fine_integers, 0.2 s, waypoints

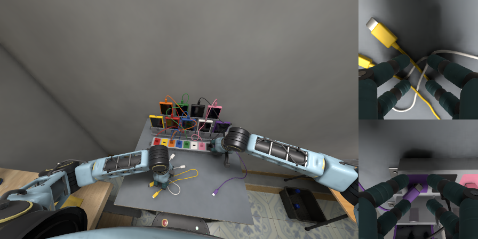R 454 -155 68, 36 1 -93, -1 100 0, 20, tips 19 -18 131, 19 18 131, -19 19 131, -19 -18 131. L 291 98 20, 0 0 -100, 98 -20 0, 20, tips 19 18 131, 19 -18 131, -19 -18 131, -19 18 131. Base. Camera 131 9 622, 66 8 -75, 13 -99 0
45413,-15538,6821,-154,27685,44,1997,1857,-1829,13116,1857,1788,13088,-1857,1860,13150,-1857,-1794,13090,29097,9791,1965,24327,19861,-7,1950,1899,1811,13054,1857,-1760,13083,-1857,-1782,13108,-1857,1754,13094,0,0,0

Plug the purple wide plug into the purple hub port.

45420,-15549,6799,-145,27757,157,2045,1857,-1881,13113,1857,1863,13082,-1857,1872,13145,-1857,-1751,13087,29098,9776,1896,24394,19858,-39,1906,1852,1764,13094,1857,-1757,13088,-1857,-1943,13117,-1857,1742,13099,-36,11,1
